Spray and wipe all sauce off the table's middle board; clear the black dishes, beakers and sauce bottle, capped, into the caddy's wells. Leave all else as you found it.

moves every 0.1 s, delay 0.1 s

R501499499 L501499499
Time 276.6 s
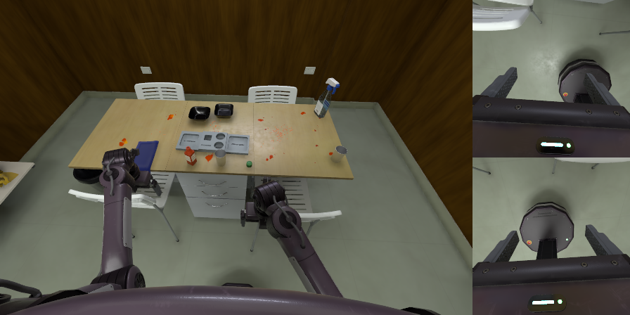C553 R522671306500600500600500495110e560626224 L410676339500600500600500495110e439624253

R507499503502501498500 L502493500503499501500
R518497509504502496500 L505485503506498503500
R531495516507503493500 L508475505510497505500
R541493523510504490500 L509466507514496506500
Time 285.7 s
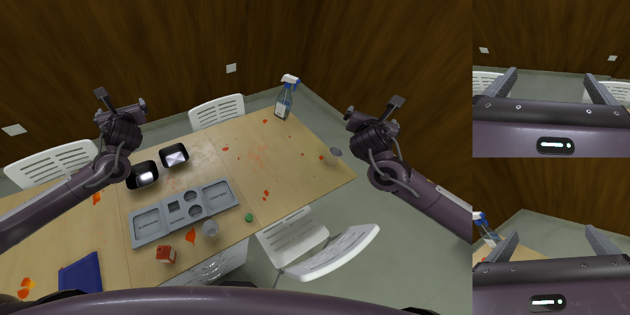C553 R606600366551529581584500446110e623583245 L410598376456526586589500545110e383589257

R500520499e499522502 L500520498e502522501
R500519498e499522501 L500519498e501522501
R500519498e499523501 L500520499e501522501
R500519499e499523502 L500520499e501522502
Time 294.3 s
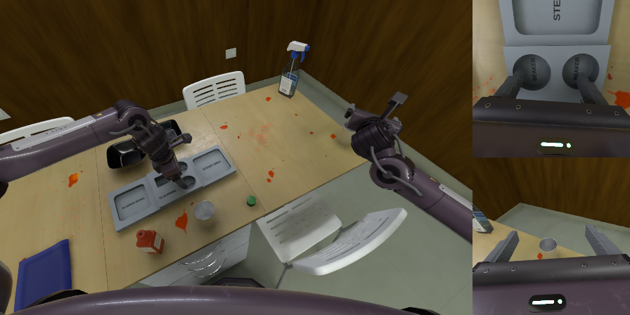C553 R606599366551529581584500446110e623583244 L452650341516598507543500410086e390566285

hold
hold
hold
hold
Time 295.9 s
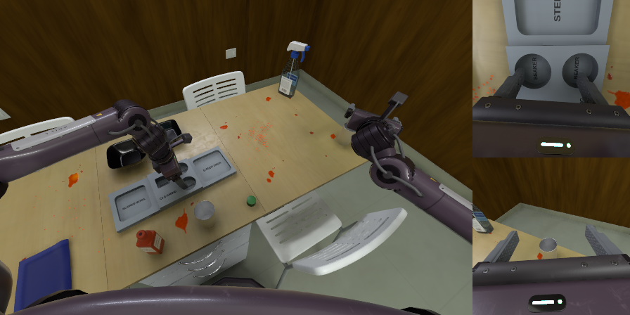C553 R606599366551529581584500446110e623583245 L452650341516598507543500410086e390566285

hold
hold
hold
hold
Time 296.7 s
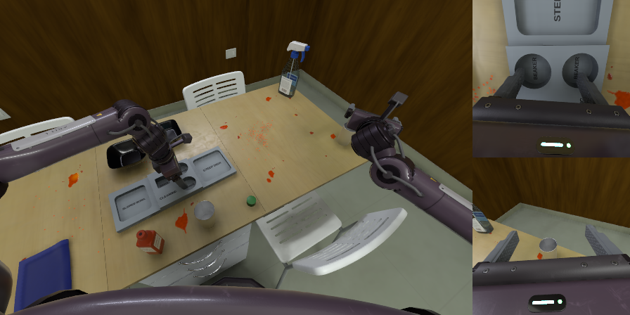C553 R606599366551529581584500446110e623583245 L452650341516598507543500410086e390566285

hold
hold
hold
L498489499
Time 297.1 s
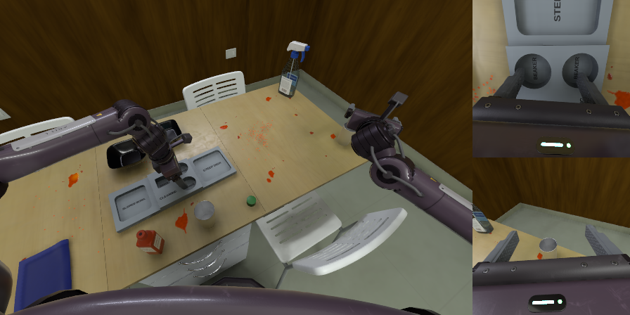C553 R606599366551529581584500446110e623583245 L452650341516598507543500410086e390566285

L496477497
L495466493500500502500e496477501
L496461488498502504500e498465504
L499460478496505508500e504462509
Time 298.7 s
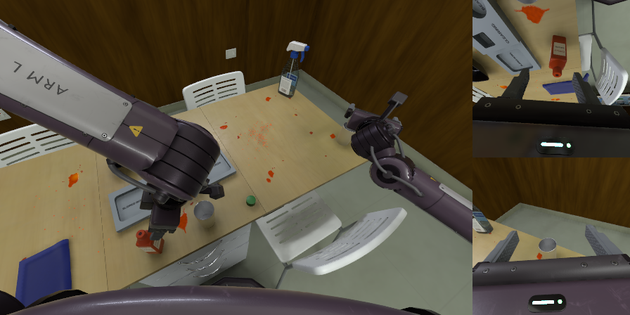C552 R606599367551529581584500446110e622583245 L454613287453588498508502400070e427504291

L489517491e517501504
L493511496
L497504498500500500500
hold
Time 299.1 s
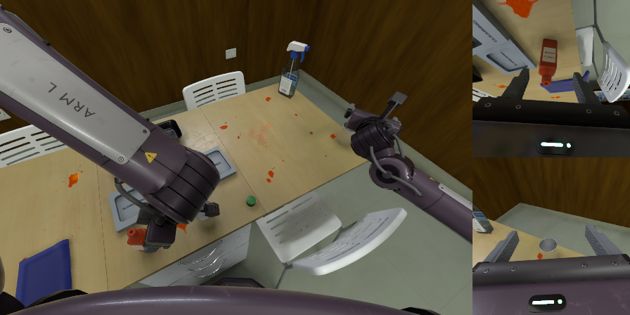C553 R606599367551529581584500446110e623583245 L451619283450587498506500400070e436503292

hold
L497497502500497500500
L493494504500493499500
L491494504500489499500
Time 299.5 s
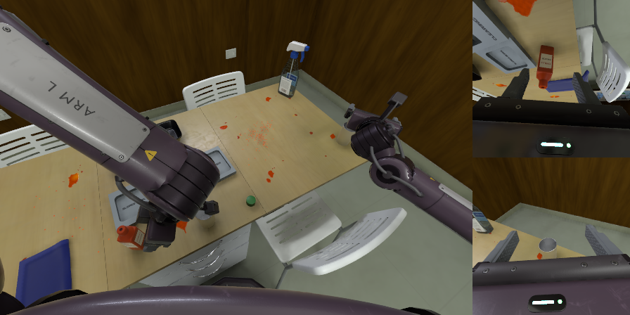C553 R606599367551529581584500446110e622583245 L450618284450586496509501400070e435504292

L491496504500485500500
L491497504500483500500
L491496504500482500500
L491496504500482500500
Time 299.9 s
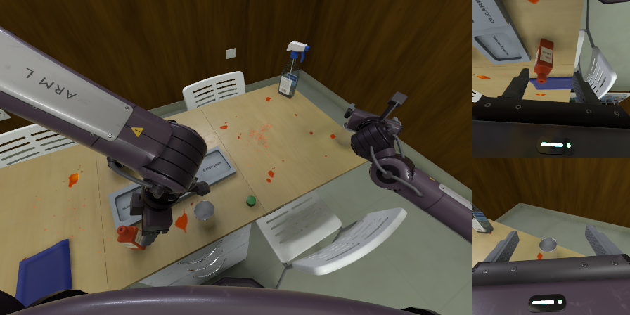C553 R606599367551529581584500446110e623583245 L446616286453587485531500405070e427504290

L491497505500482500500
L491498505500482500500e487503497
L491498504500482500500e487502496
L492497504500482500500
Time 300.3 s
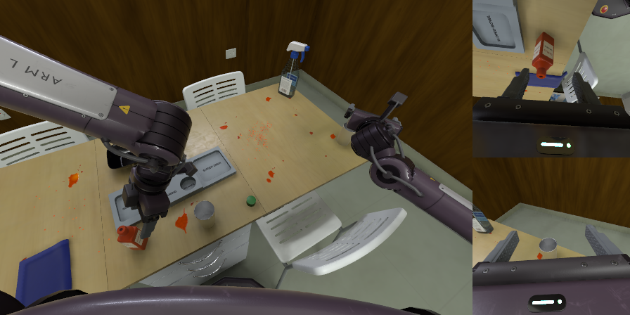C553 R606599367551529581584500446110e623583245 L443615289459587472556500417070e420505289

L492497505500482500500
L491498505500482500500
L491498505500482500500
L492498505500482500500
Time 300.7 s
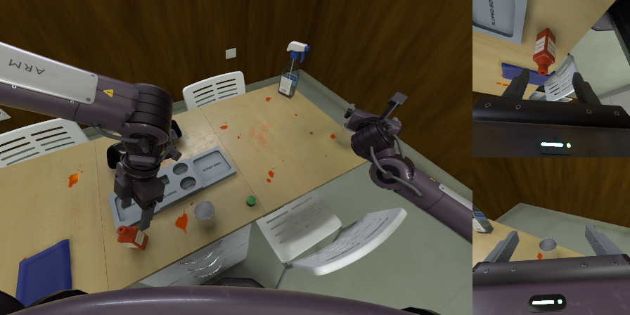C553 R606599366551529581584500446110e623583245 L439614291468587461577500436070e412507286

L492499505500482500500
L492500505501482500500
L491500504501482500500e488505494
L491500504500482500500
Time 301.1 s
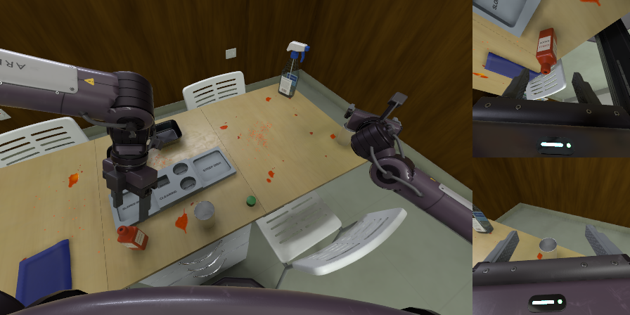C553 R606599366551529581584500446110e623583245 L436614294480587454592500460070e405510284

L492502503500482500500
L493505502500483500500
L494508500500484500500
L496509496500488500500
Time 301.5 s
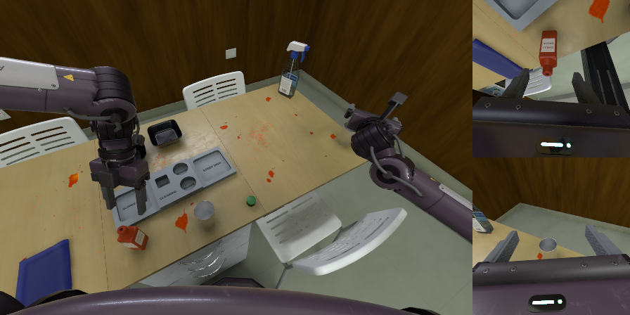C553 R606599366551529581584500446110e623583245 L433616296493587451599500486070e399514281

L498509495500492500500
L500506496500496500500
hold
hold
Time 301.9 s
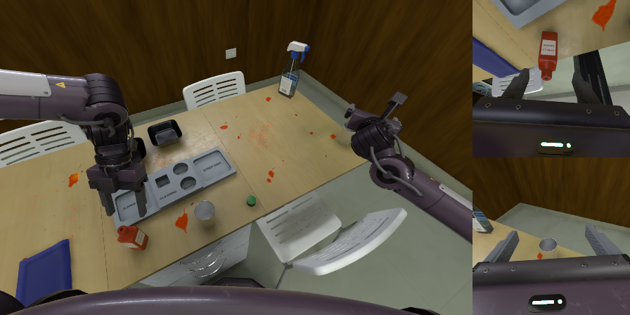C553 R606599366551529581584500446110e623583245 L433619294498586450600500496070e394517279

hold
L495508494501499500500e493510499
L492517489e488517498
L493524485e489519500
L496527483e492519502
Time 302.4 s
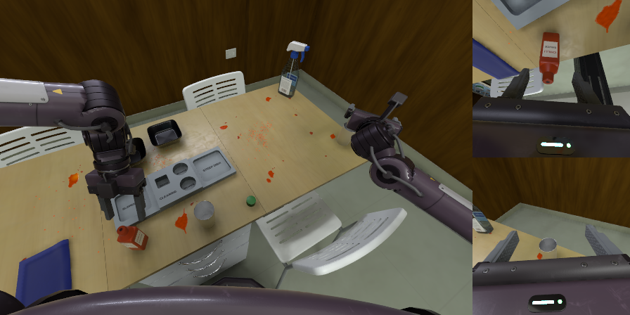C553 R606599367551529581584500446110e623583245 L431623292499587450600500497070e391521278

L499529482e494519503
L500528482500500500484e496518504
L500523485e494520502
L499517489e495519501
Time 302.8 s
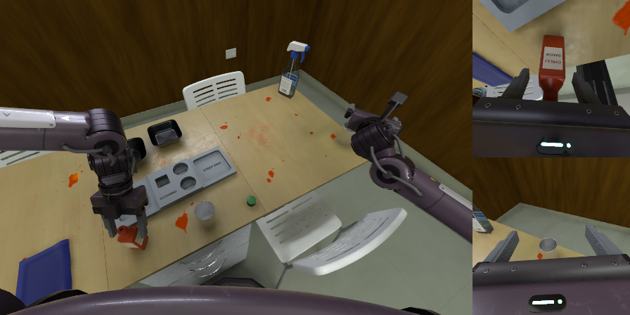C553 R606599367551529581584500446110e623583245 L430635285499587450600500497070e388529279

L499510494e497511501
hold
L500499499
L500499499500500500480
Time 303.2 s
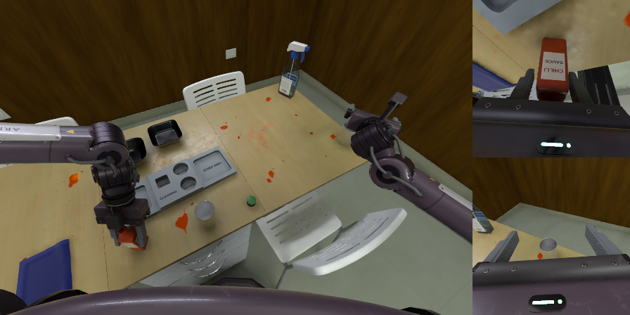C553 R606599367551529581584500446110e623583245 L430640282499587450600500497054e386535279

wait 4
L500500499500500500494
hold
hold
L499487499
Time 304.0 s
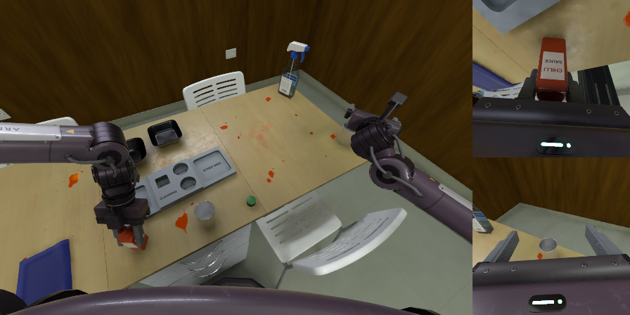C553 R606599367551529581584500446110e623583245 L430640282499587450600500497039e386535279

L499475500500502500500
L500469506501507500500
L501467513500512500500
L502471522499516500500e524477518
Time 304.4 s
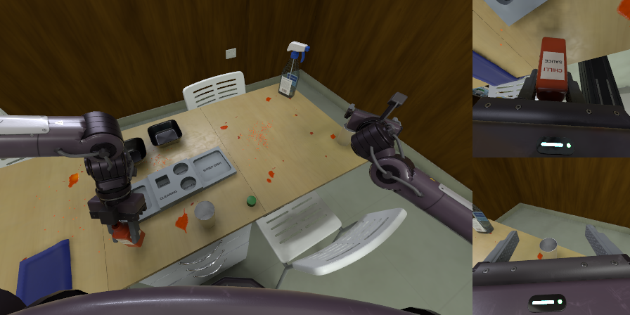C553 R606599367551529581584500446110e623583245 L430632284497587451600500492039e385531277

L502478530500518501500e534472524
L502485534500518501500e540472525
L502489535500518500500e539479523
L502491536500519500500e537487521
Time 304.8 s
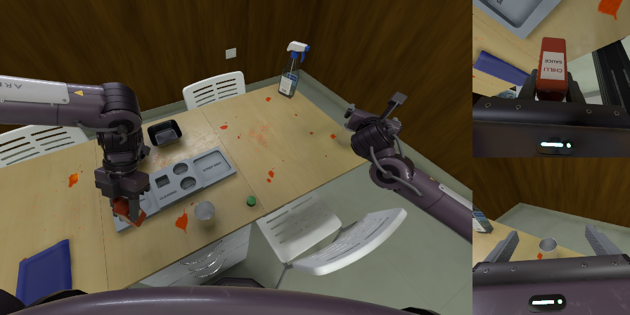C553 R606599367551529581584500446110e623583245 L431622296483587453594500467039e398520285

L502493537500519500500e540488520
L502496538500519500500e544487518
L502499538501519500500e540493516
L503502537501519500500e533503515
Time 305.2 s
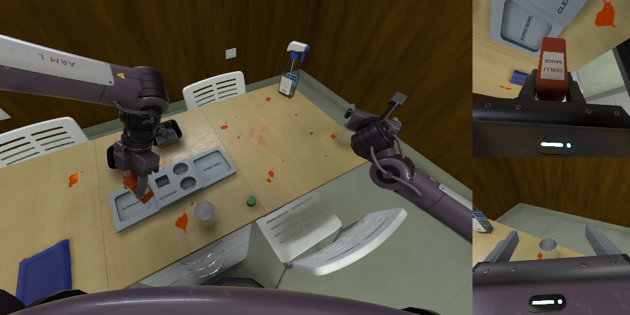C553 R606599366551529581584500446110e623583245 L432619313471586459581500442039e415514293

L502506536501519500500e529511516
L501513532500518500500e524516516
L501519526500516500500e518518514
L500522516501511500500
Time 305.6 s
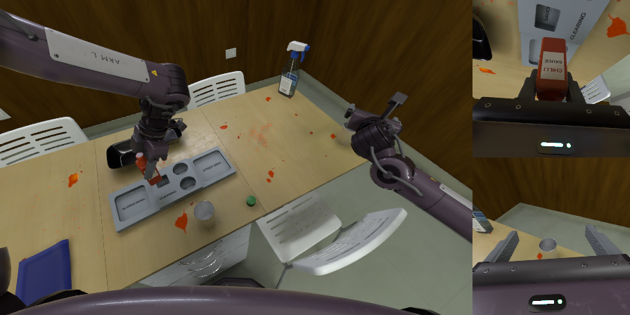C553 R606599366551529581584500446110e623583244 L433622329460586469562500421039e428517299

L499521507501506500500
L499512501
hold
L500499499
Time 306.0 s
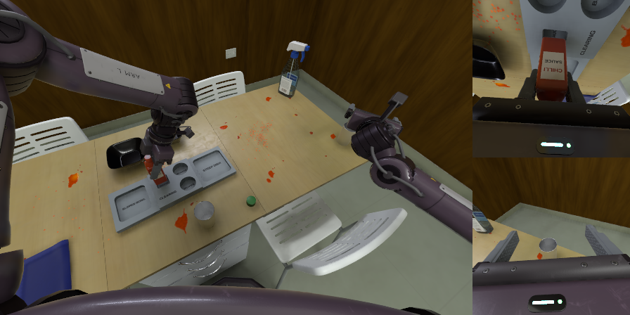C553 R606599366551529581584500446110e623583244 L433631333457586474552500415039e431523302

hold
L499500499
L499502499
L499504498
L499504498
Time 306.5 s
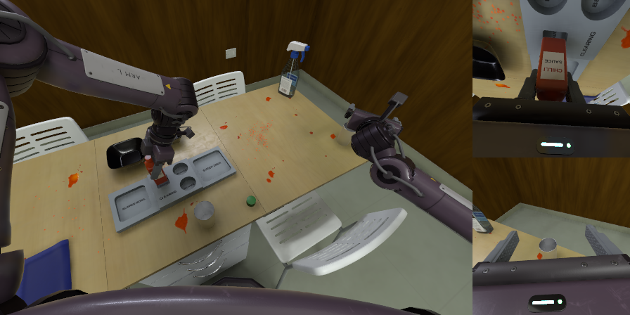C553 R606599366551529581584500446110e623583244 L433631333457587474552500415039e431523303

L499505498500501499500
L499505499
L499505499
L499504499
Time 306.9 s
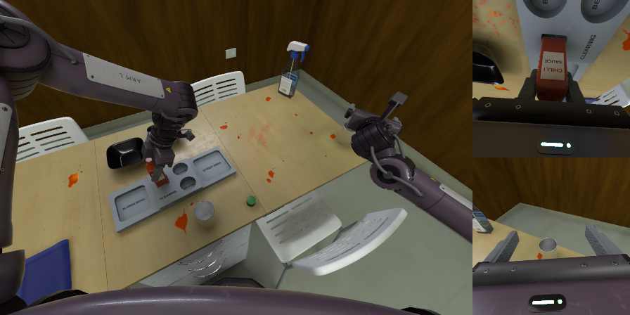C553 R606599366551529581584500446110e623583244 L433634333458587474552500414039e430525303

L500504499
L500505499
L499505499
L499505499
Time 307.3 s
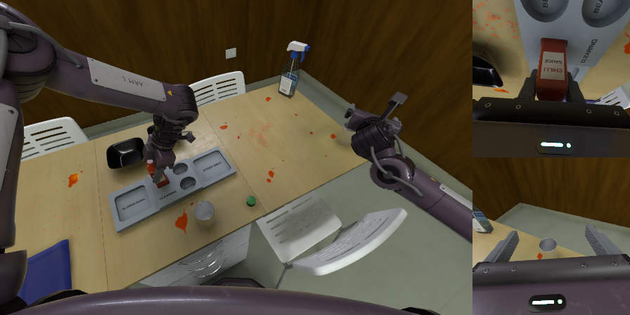C553 R606599366551529581584500446110e623583244 L433636333458587474552500414039e431526304

L499505499
L500504498
L500502498
hold
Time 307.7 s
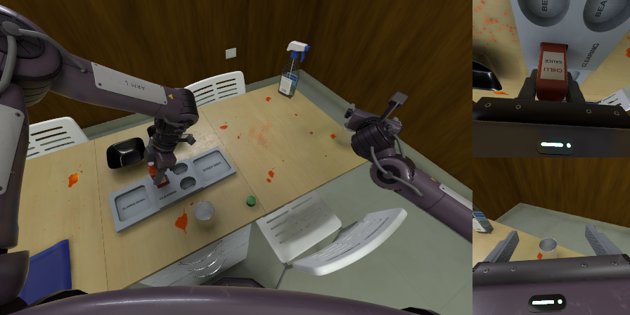C553 R606599366551529581584500446110e623583244 L433639333458587474552500414039e431528304

hold
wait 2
L498499500
hold
hold
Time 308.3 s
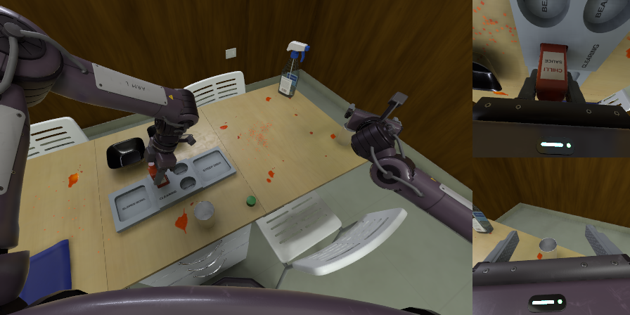C553 R606599366551529581584500446110e623583244 L433639333458587474552500414039e431528305

hold
L499500499500500500516
hold
hold
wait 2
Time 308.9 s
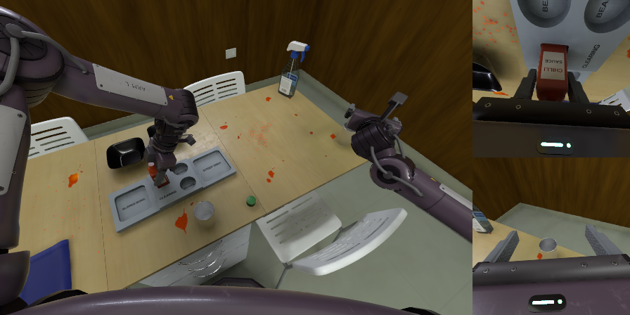C553 R606599366551529581584500446110e623583244 L433639333458587474552500414054e431528305

hold
L501496500
L506487503
L510479505
L512474506
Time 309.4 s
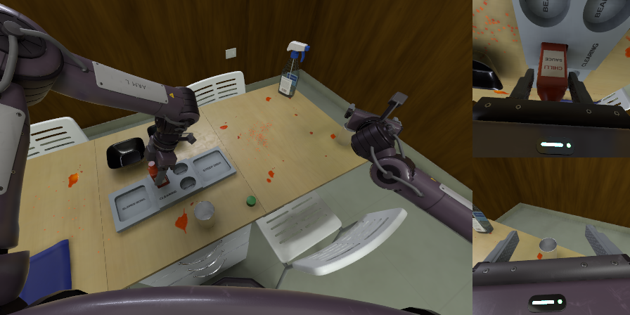C553 R606599366551529581584500446110e623583244 L434637334458587474552500414055e432527304

L514469508
L517464510
L521462507501501498500e521479493
L525466498503503495500e511473488
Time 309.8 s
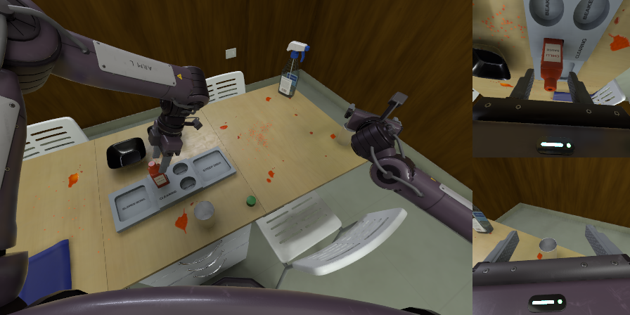C553 R606599366551529581584500446110e623583244 L441623338458587474552500414055e437521303

L528475485504505493510e493475485
L531485471505508490500e476480484
L533493462506509487521e467485484
L533499457506509486500
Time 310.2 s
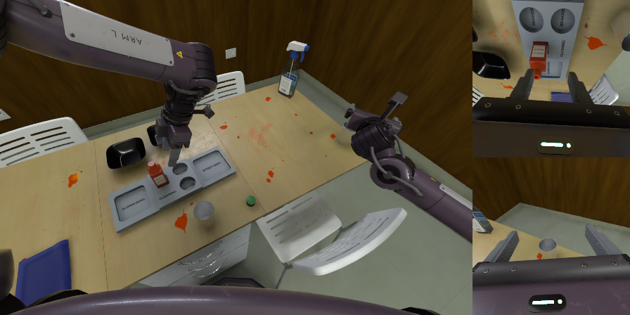C553 R606599366551529581584500446110e623583244 L453612333465592483544500410055e433510296

L533504456506509486523
L533508456505509486500
L531514458504509486500
L526524464503508487500e486513503
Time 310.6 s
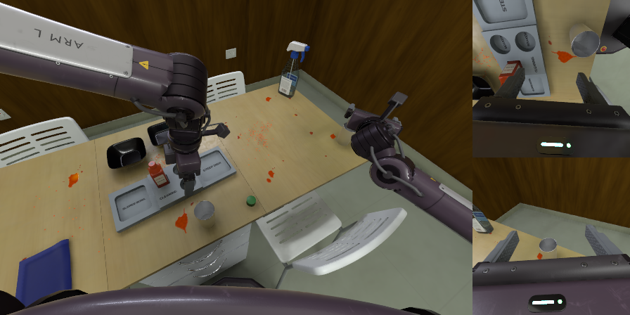C553 R606599366551529581584500446110e623583245 L468613314483598495531501405085e420508291

L520529473502507489500e493516508
L511528484501504493500e497516510
L504521493501502496500e500513508
L500510498e500506504
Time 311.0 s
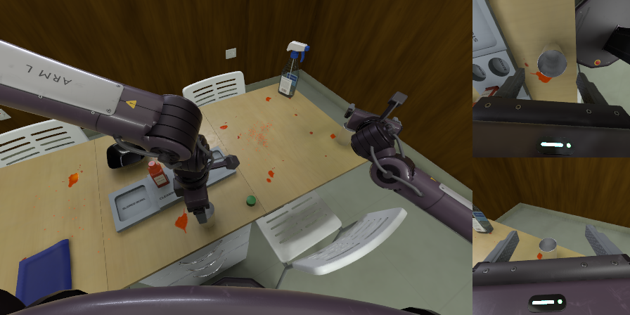C553 R606599367551529581584500446110e623583245 L477624302498600500522500402085e416514294

hold
hold
hold
L499509500
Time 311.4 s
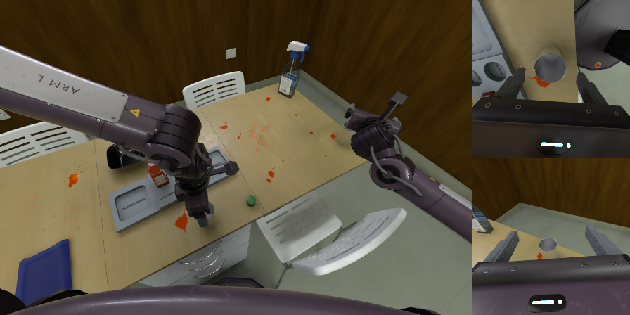C553 R606599366551529581584500446110e623583245 L477627302500600500521500402085e416516295

L500519501
L500526501
L500528501500500499487
L500525499
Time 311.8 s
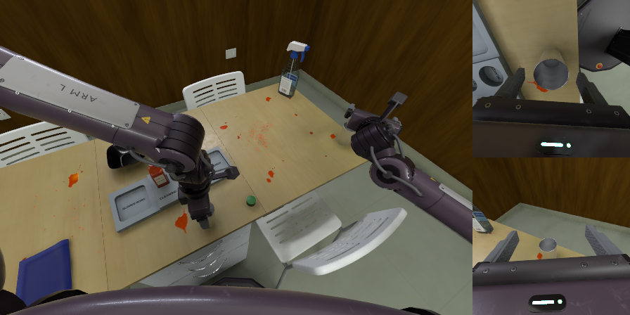C553 R606599367551529581584500446110e623583245 L478634303500600500521500402085e418520298

L499518499500500500500
L499510499
hold
hold
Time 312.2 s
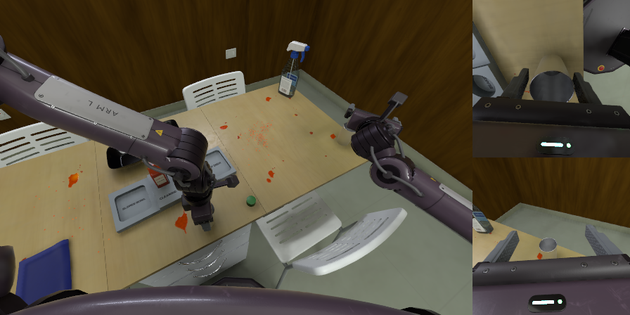C553 R606599366551529581584500446110e623583245 L478643303500600500521500402072e420526301

L499499499500500500460
L499499499500500500460
L499499499500500500460
L499499499500500500490
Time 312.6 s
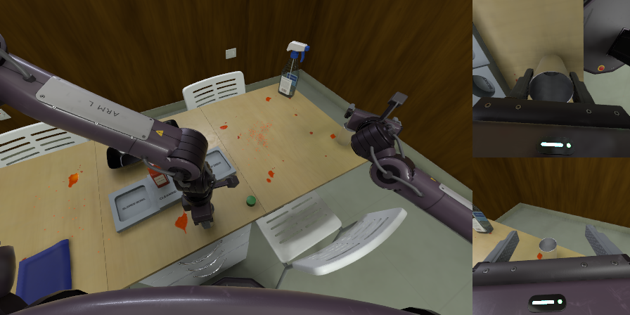C553 R606599366551529581584500446110e623583245 L478643303500600500521500402057e420526301

L499499499500500500490
L499499499500500499490
hold
L499500499500500500500
hold
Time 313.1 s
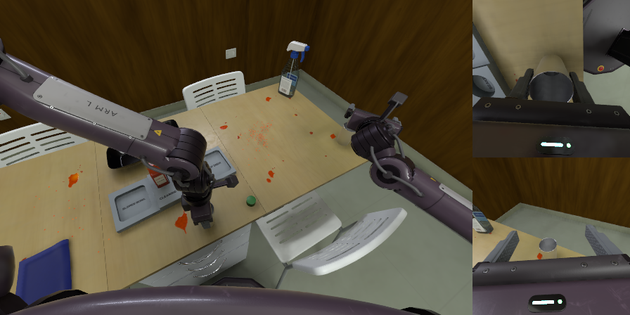C553 R606599366551529581584500446110e623583245 L478643303500600499521499402057e420526301

hold
hold
L499488499
L499477500
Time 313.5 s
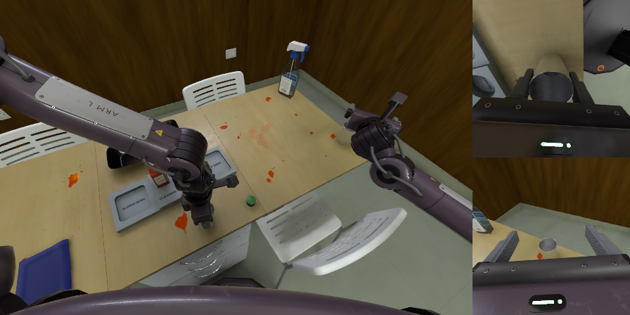C553 R606599366551529581584500446110e623583245 L478642302500600499521499402057e420526301

L495467506
L490463513500499500500
L484468525500498500500
L478476534e480498488
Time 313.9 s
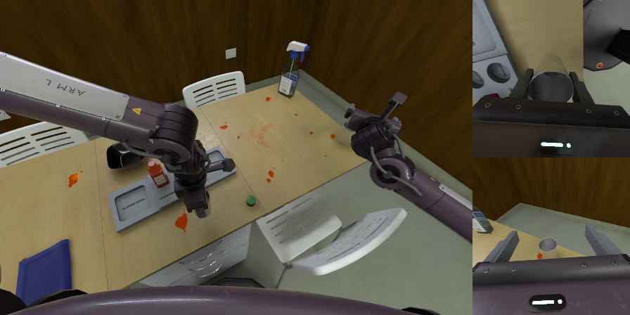C553 R606599366551529581584500446110e623583245 L475628307500600500522500402057e414519296

L474483539500499500500e481505492
L473489541501498500500e487506495
L473494542e490511499
L473497541501498500500e495512502
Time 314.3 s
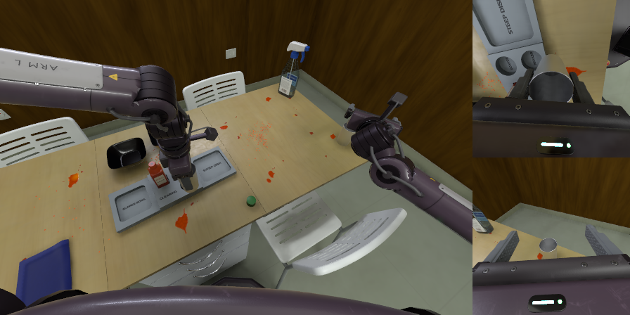C553 R606599366551529581584500446110e623583245 L464622325501600500524500403057e406520291

L473501541
L474507540500498500500
L478516533e506517512
L483524525501499501500e504522512
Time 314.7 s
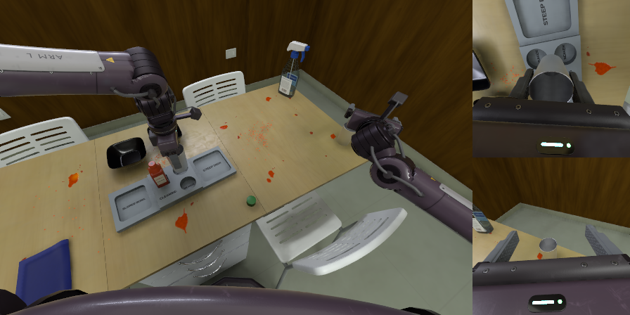C553 R606599366551529581584500446110e623583245 L453624343501600499527499404057e405524292

L490525514
L497521504
L499511500e501511504
hold
